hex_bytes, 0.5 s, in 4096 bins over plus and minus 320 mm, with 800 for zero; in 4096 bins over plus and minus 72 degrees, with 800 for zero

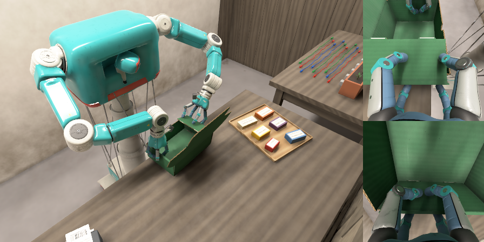R -121 847 700, -7 99 -11, 10 -10 -99, 11, tips 0 -11 117, 12 0 119, 0 13 120, -12 0 119. L 37 813 897, -49 69 -54, -85 -51 12, 79, tips 0 46 123, 47 0 123, 0 -46 123, -46 0 123. Base. Camera 1676, -1 67 74, 100 2 0

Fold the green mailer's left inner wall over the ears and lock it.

800800800800800800FFF8008008008008008008008008008008008007FE8088589276C98055EB800800800800800800800806800800800800800800800
